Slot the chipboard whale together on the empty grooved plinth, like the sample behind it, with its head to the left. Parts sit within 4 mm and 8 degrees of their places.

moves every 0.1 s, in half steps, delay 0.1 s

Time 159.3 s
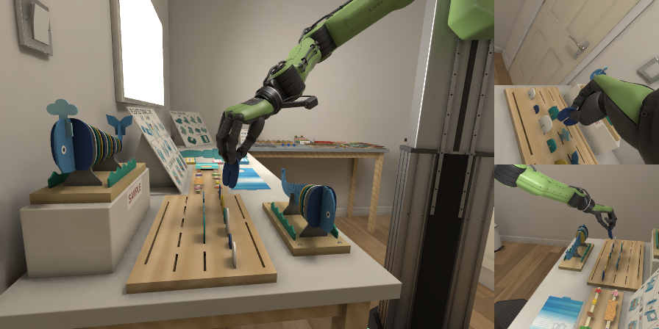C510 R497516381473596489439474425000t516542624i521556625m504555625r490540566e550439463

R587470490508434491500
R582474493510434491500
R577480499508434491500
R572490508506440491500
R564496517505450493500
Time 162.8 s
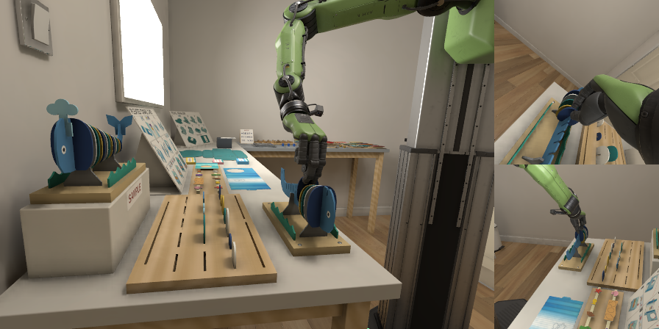C510 R533526383497599485522486403000t516542624i521556625m504555625r490540566e537426459

hold
Ri499502500m501503500
Rt499495500i500502500m500503500
Rt499497500i500502500m500503500
Rm499502500
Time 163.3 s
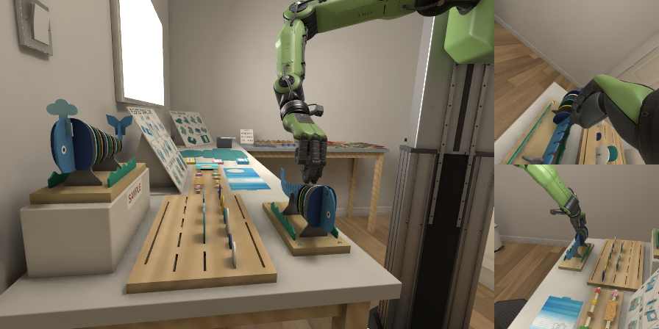C510 R533526383497599485522486403008t514536624i521559625m505559625r490540566e537426459

hold
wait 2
Ri500499500
hold
hold
R502500500i500500501
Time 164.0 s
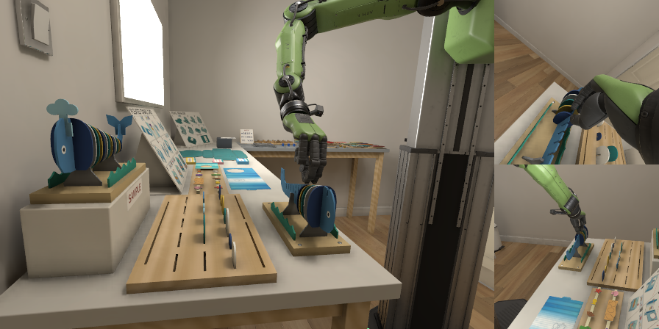C510 R533526383497599485522486403009t514535624i521559625m504561625r490540566e537426459

hold
Ri500501500
hold
R500498500
R500488500e500490502
R500472500e502474502
R502458500e500460500
R502448502e499452496
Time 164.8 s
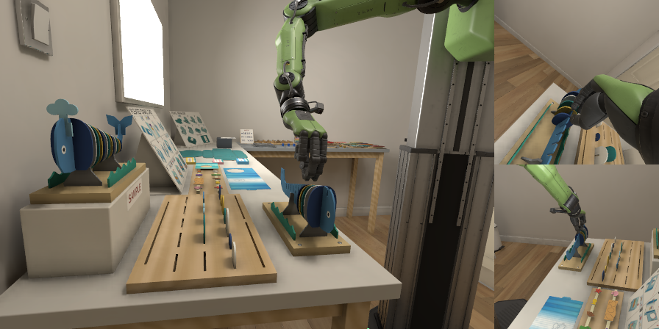C510 R533523383497599485522486403010t514535624i521560625m504561625r490540566e537424459

R502446502e497448493
R502450502e498452498
R502458502e503462507
R502474502e503478507
hold
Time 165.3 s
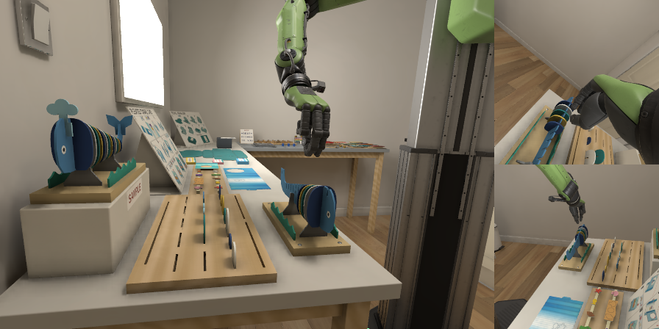C510 R534511383498599485522486403010t514535624i521560625m504561625r490540566e537411459

R500502500
hold
hold
R498500500500502500500t501498501i501500500m501500500
R488506500498514500500t501497501i503502500m502501500
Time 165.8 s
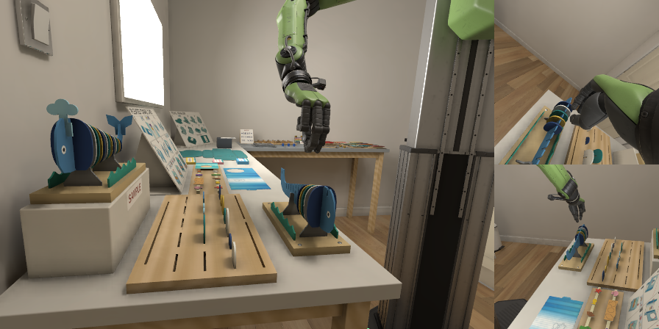C510 R534510383497599485522486403010t514535624i521560625m504561625r490540566e538410459

R476514500496528499500
R464522500494542501500i501501500
R456528499492552501500
R452532496492558501500
R452534494494558501500
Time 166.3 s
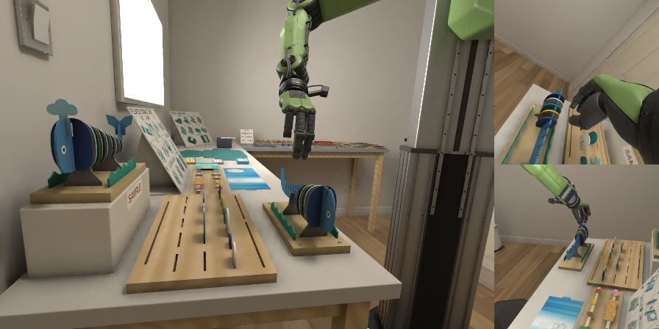C510 R526514383493598482493482402014t515533625i524561625m506562625r490540566e542420466

R451534492494558501500
R449534489494558499500
R448536485496558499500
R446536481498558498500
R447532479499558496500
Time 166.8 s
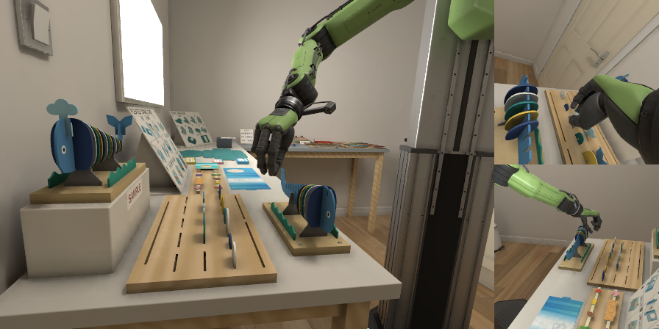C510 R512523381484597484443477421014t515533625i524561625m506562625r490540566e554442467

R445528477499558494500
R443524474501556492500
R445520475504556490500
R453514480504550490500
R460506485503540492500
